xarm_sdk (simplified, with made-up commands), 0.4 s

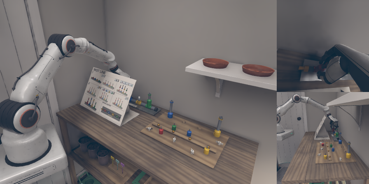R 723 377 80, -10 2 -99, 99 -12 -11, 30, tips 22 40 176, 33 91 178, 9 90 178, -14 57 93, -30 55 84. Base. Camera 110 -727 639, 52 74 -41, 82 -57 2
arm.set_servo_cartesian([723.0, 376.9, 80.3, -173.9, -0.2, 83.3])
arm.set_gripper_position(184)
arm.move_thumb(21.6, 39.6, 176.2)
arm.move_index(33.5, 91.1, 177.9)
arm.move_middle(9.2, 89.8, 177.9)
arm.move_ring(-13.9, 57.3, 93.5)
arm.move_little(-29.9, 55.0, 84.1)
base.move(0.0, 0.0, 0.0)

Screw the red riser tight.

arm.set_servo_cartesian([722.9, 377.3, 80.2, -173.9, -0.3, 83.3])
arm.set_gripper_position(62)
arm.move_thumb(22.6, 57.3, 171.6)
arm.move_index(32.8, 81.2, 175.3)
arm.move_middle(8.7, 79.9, 174.2)
arm.move_ring(-13.8, 57.3, 89.5)
arm.move_little(-28.9, 55.0, 80.1)
base.move(-0.1, -0.1, 0.0)
